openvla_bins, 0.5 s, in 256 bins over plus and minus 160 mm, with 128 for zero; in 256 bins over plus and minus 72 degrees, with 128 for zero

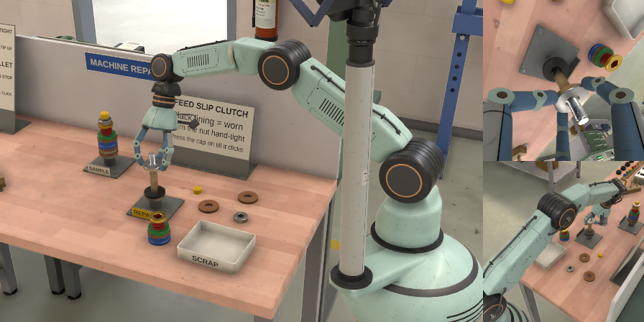R -232 1 1695, -16 97 16, -33 10 -94, 43, tips 0 -16 133, 33 18 149, -31 16 149. Base. Camera 1000, 1 -86 -50

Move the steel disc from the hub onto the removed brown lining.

129 112 119 128 128 128 51 128 128 128 128 128 128 128 128 128 128 128 128
